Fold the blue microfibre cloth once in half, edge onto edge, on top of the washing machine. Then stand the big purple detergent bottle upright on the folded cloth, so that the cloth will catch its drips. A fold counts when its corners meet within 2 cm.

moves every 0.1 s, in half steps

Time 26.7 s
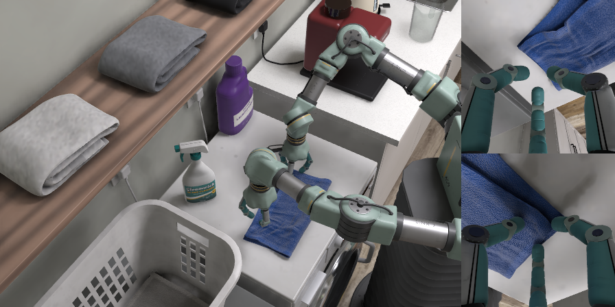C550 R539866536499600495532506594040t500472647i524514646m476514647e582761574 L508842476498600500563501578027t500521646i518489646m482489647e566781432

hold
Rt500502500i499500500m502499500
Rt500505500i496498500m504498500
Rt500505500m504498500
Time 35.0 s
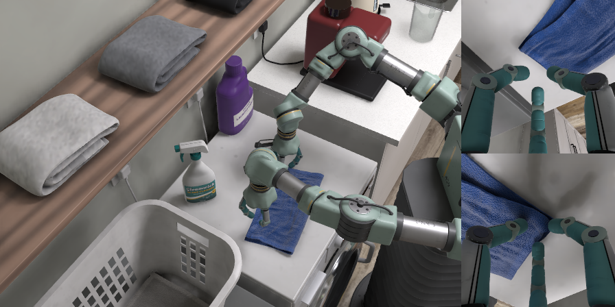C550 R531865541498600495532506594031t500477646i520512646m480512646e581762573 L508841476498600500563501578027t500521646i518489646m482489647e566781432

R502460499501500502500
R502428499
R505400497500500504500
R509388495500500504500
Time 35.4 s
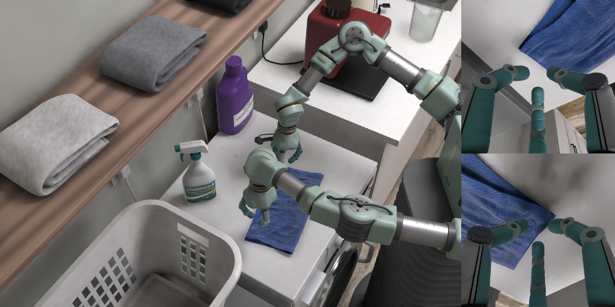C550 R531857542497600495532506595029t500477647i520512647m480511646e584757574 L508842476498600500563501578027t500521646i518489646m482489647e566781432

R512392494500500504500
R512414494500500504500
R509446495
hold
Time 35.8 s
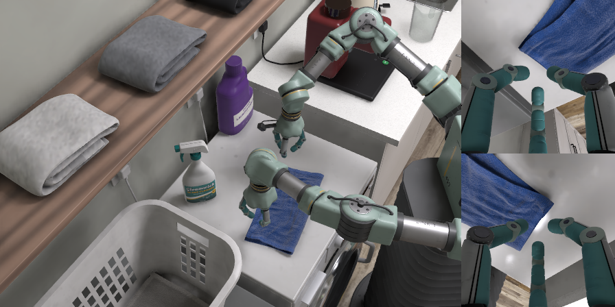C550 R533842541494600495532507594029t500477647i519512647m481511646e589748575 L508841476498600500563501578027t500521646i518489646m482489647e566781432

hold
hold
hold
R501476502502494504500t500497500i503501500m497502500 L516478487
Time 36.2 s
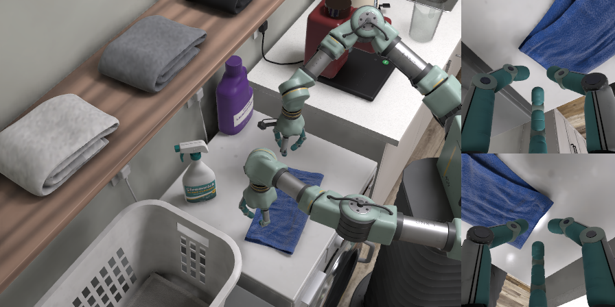C550 R532841541494600495532507594029t500477647i519512647m481511646e590747575 L508842476498600500563501578027t500521646i518489646m482489647e566781432

R501456506501488506500t500488500i510506500m490506500 L527458478
R498436514503480510500t500481500i517510500m483510500 L542440463
R499426521502476513500t500476500i522513500m478513500 L553432453501500497500e496464417
R497420530503472514500t500480500i519511500m481511500 L561430440
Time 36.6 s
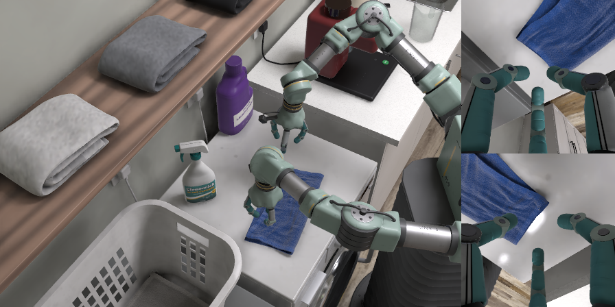C550 R532834543490599495523507597065t500459647i534520647m466520647e594744577 L513834472498600500563501578027t500521646i518489646m482489647e565775421

R495418538504470516500i512507499 L566432431
R490416547506468517500e544486529 L570434422
R487416558507466519500 L574438416499500498500
R484418566507464519500 L574444411
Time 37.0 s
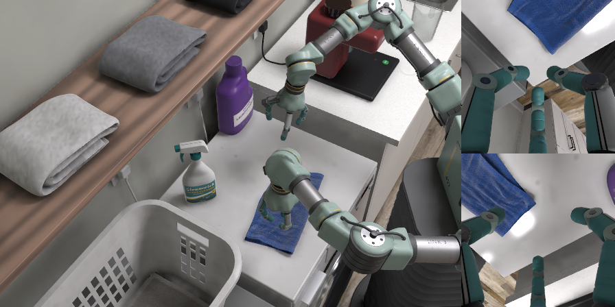C550 R530821550482598495506506600091t500447647i546527646m454527647e602740582 L523824461498600501563501578027t500521646i518489646m482489647e567769403

R482422576508464521500 L573448409
R482428583510464520500 L571454410
R478434590511464521500 L569460414
R475442593513462521500 L563466421
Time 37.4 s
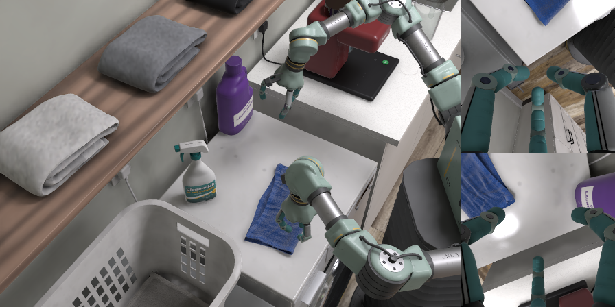C550 R526809563472596495485501599091t500446647i546527646m454527647e610740588 L534817447498600500563501578027t500521646i518489646m482489647e572764386

R474450594513464521500 L556470429
R472458595514464520500 L547476438499500498500
R469466594514466520500 L537480450
R468472592514468520500 L526486467
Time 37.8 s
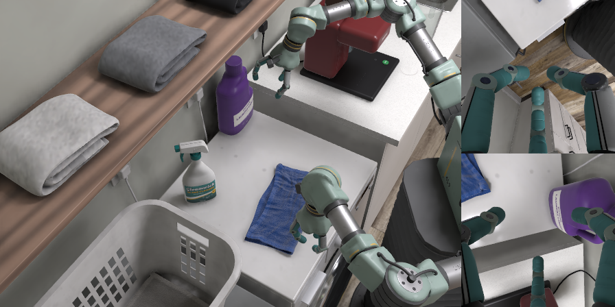C550 R521802578463593495466492594091t500446647i546527646m454527647e614743592 L542813436499600500563501578027t500521646i518489646m482489647e577762375

R466478589513470518500
R465482582513472518500 L507496492499500498500
R466488575513476516500 L503498496
R465492565512480514500
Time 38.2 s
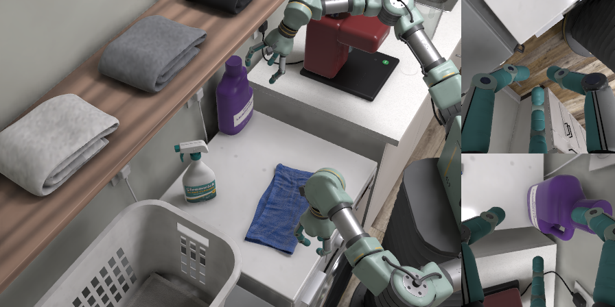C550 R515800592455589494453482587091t500446647i546527646m454527647e613747594 L543812434500600500563500578027t500521646i518489646m482489647e578761373

R467494555510484511500
R471496544
R475498535504494504500
hold
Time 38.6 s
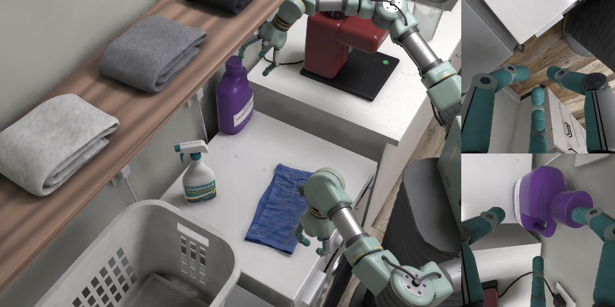C550 R510799601452587495448476582091t500446647i546527646m454527647e609750593 L543812434500600500563500578027t500521646i518489646m482489647e578761373

R494498510
L504498498
hold
hold
hold
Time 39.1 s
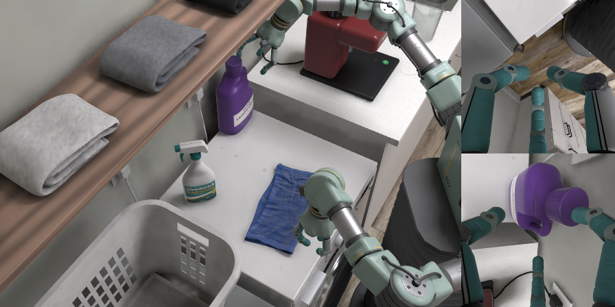C550 R509800602451587495448476582091t500446647i546527646m454527647e608751593 L543812434500600500563500578027t500521646i518489646m482489647e578761373

hold
hold
L499498498
hold
L500498500
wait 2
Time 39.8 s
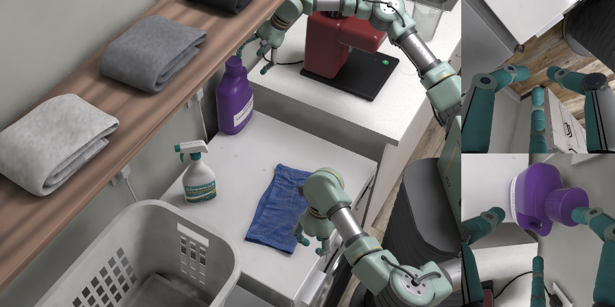C550 R509800602451587495448476582091t500446647i546527646m454527647e608751593 L543812435500600500563500578027t500521646i518489646m482489647e578761374

hold
R492490497
R479484497
R463476498
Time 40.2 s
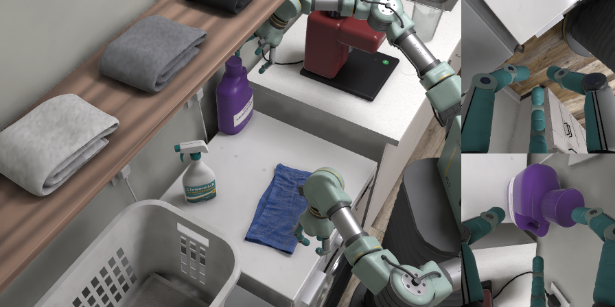C550 R507799603451587495448476582091t500446647i546527646m454527647e606751592 L543812435500600500563500578027t500521646i518489646m482489647e578761374

R453476497
R445478497
R442484496501500502500
R448504495499500503500
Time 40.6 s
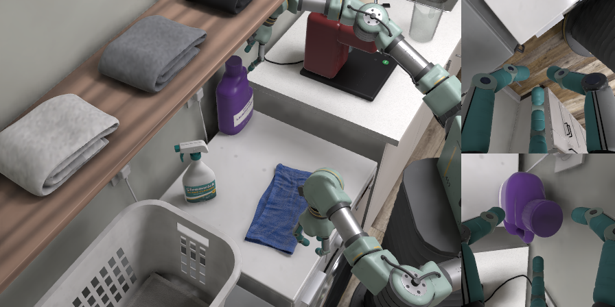C550 R497796603451587495448476582091t500446647i546527646m454527647e595752584 L543812435500600500563500578027t500521646i518489646m482489647e578761374

R457524495t500504500i496497500m504498500
R473540496t500505500 L504498498
R487546497502500504500i495497500m504497500
R498542496t500501500i499499500m501499500
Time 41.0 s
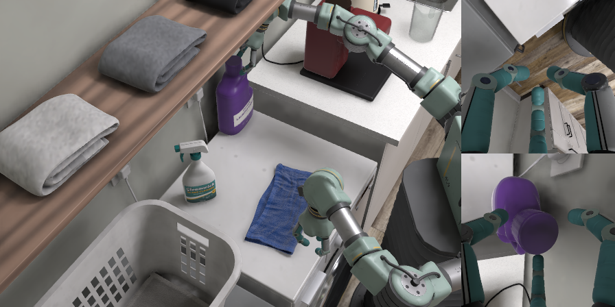C550 R492802603450587495448475582082t500451647i542524646m457525647e587758579 L543812435500600500563500578027t500521646i518489646m482489647e578761374

R505534497t500510498i487493498m513492498
R507520496t500503500i498499500m502499500
Rt500511499i486492498m514492498
Rt500497501i504502501m496503501
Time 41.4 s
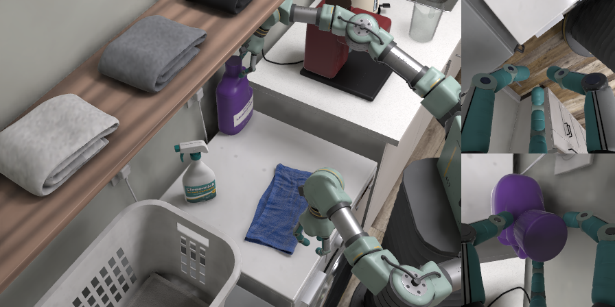C550 R492806603449586495448474582064t500459646i536521646m466519646e589759581 L543812435500600500563500578027t500521646i518489646m482489647e578761374

Rt500503501i501501501m502499501
Rt500504501m503498501
Rt500505500m504498500
Rt500506500m505497500
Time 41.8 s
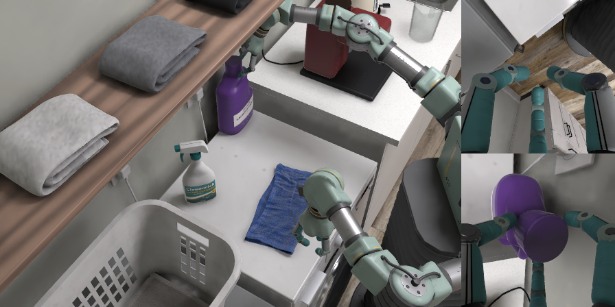C550 R492806603450586495448475582063t500462647i538522647m468519647e589759581 L543812435500600500563500578027t500521646i518489646m482489647e578761373

R504496496t500506500m505497500
Rt500506500
Rt500502499i499499500m501499500
Rt500515495i481489495m518490493
Rt500529488i465479485m533481482
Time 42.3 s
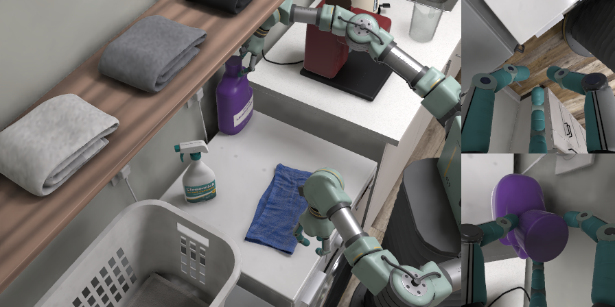C550 R492806603450586495448475582058t500465647i536521647m471517647e589759581 L543812435500600500563500578027t500521646i518489646m482489647e578761374

Rt500538481i457475475m543475470
Rm541475471
R505488497i460475476
R505480497499500503500
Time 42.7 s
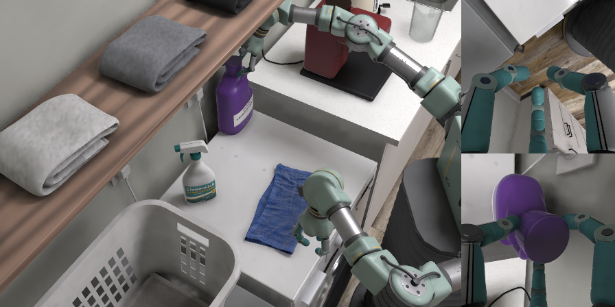C550 R492806603451587495448475582054t500467646i533521646m472517646e588759581 L543812435500600500563500578027t500521646i518489646m482489647e578761374

R505470497
R505460497
R504454496
R507450492t500536482i460475475m542476472
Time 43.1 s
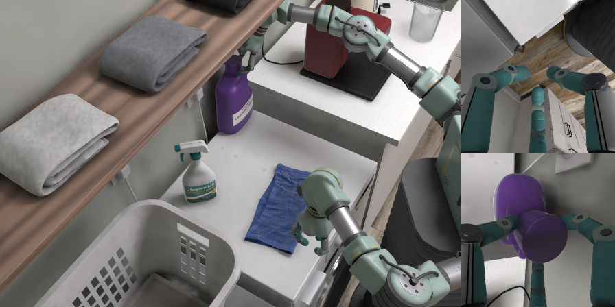C550 R492805603451587495448476582054t500466646i532520646m471516646e587759579 L542812435500600499563500578027t500521646i518489646m482489647e578761373

R511454490
R517454489
hold
hold
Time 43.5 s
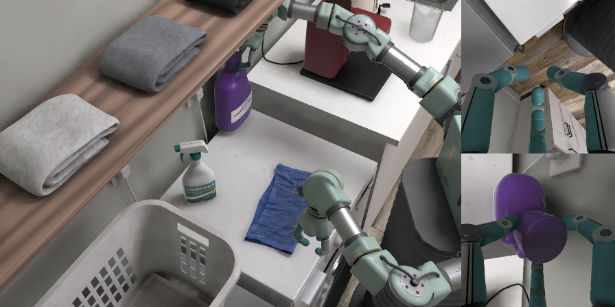C550 R492801603450587495448475582054t500466646i531520646m470515646e587757579 L543812435500600500563500578027t500521646i518489646m482489647e578761373

hold
R511482495
hold
hold
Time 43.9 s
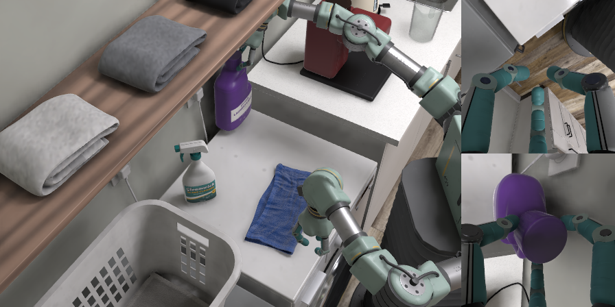C550 R492800603450587495448475582054t500466646i531520646m470515646e587757578 L542812435500600500563500578027t500521646i518489646m482489647e578761373

hold
hold
R519480479
R523480466
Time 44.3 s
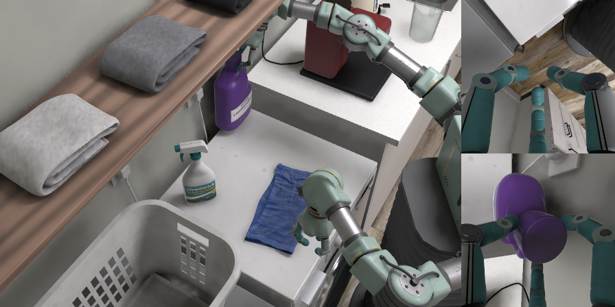C550 R492800603450587495448475582054t500466646i531520646m470515646e588757579 L543812435500600500563500578027t500521646i518489646m482489647e578761373

R530476449e537476528
R536474435499498503500e539472528
R542470423e539470525
R543468416498498501500e534464514
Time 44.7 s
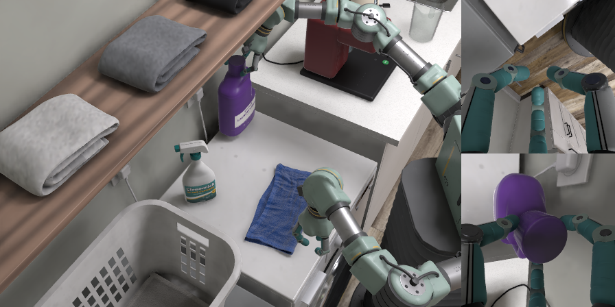C550 R495800595451587495448475582054t500466646i531520646m470515646e596752584 L543812435500600500563500578027t500521646i518489646m482489647e578761373

R545468408498498501500
R547470402
R550470394498498501500
R551468389
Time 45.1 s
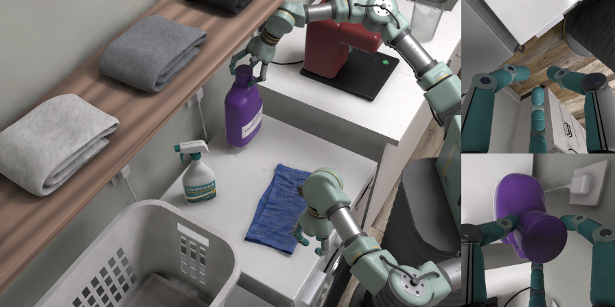C550 R501798580451587494447476581054t500466646i531520646m470515646e602745586 L543812435500600500563500578027t500521646i518489646m482489647e578761373

R554466385500496500500
R554466381
R558468379
R557470377498498501500
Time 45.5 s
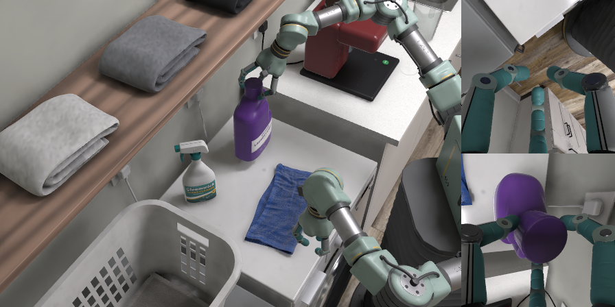C550 R508796562452588494446476580054t500466646i531520646m470515646e606738584 L543812435500600500563500578027t500521646i518489646m482489647e578761373

R557470377498498501500
R557472377499498498500e493466463
R557474377e486480469
R558476379499498498500e478492473
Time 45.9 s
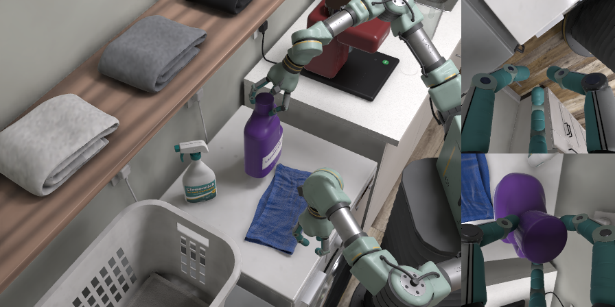C550 R516794542453588493445476580054t500466646i531520646m470515646e607732579 L543812435500600500563500578027t500521646i518489646m482489647e578761373

R555480383e474498475
R554480385498498501500e467504474
R551482389e464502469
R550486394498496501500e461506466
